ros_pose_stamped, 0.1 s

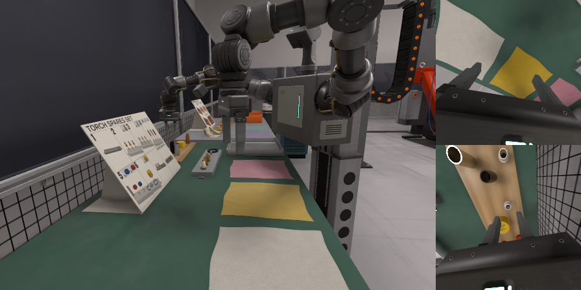R 638 -450 110, 0 1 -100, 95 -32 -1, 34. L 504 383 216, 0 0 -100, 0 -100 0, 110. Base. Camera 667 945 349, -21 -95 -23, -97 22 -3
right_pose: {position: {x: 0.6375, y: -0.4500, z: 0.1097}, orientation: {x: -0.812, y: -0.584, z: -0.001, w: 0.004}}
right_gripper: {position: 0.0345}
left_pose: {position: {x: 0.5039, y: 0.3834, z: 0.2164}, orientation: {x: 1.000, y: -0.001, z: 0.000, w: 0.000}}
left_gripper: {position: 0.1100}
base: {forward: 0.0000, left: 0.0000, turn_left: 0.000}

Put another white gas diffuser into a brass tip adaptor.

right_pose: {position: {x: 0.6376, y: -0.4498, z: 0.1068}, orientation: {x: -0.812, y: -0.583, z: -0.001, w: 0.003}}
left_pose: {position: {x: 0.5038, y: 0.3836, z: 0.2163}, orientation: {x: 1.000, y: -0.001, z: 0.000, w: 0.000}}
